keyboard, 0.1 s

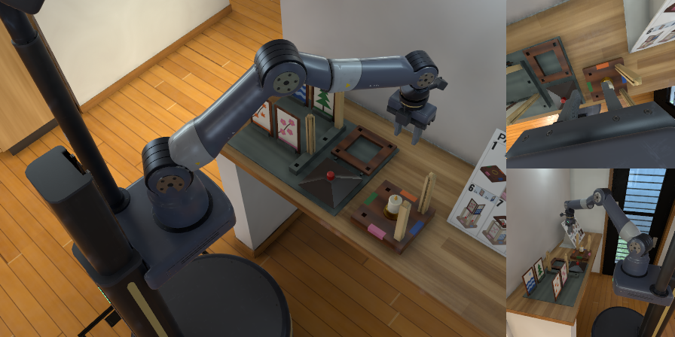R 293 1046 921, 0 100 0, 72 0 -69, 42. Base. Camera 1298, -8 78 63, 99 11 0

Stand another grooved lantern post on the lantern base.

> a13 r1 w22
